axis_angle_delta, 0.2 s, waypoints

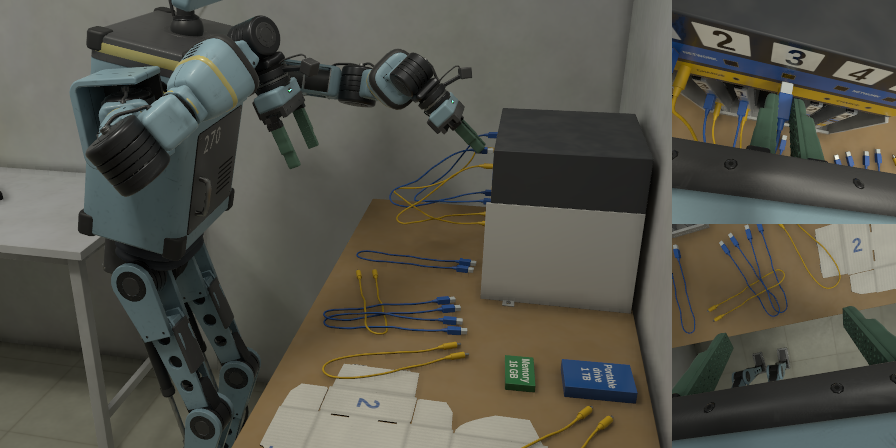R 372 -300 1215, 39 0 -92, 0 -100 0, 110. L 659 62 1133, 71 0 -70, 0 -100 0, 13. Base. Camera 750 -1577 1632, -22 89 -39, 97 24 -2

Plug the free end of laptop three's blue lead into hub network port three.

right position: 0.0 0.0 0.0
left position: 0.4 0.0 0.2; rotation: -0.22 0.97 -0.02 0.4; gripper: 0.0
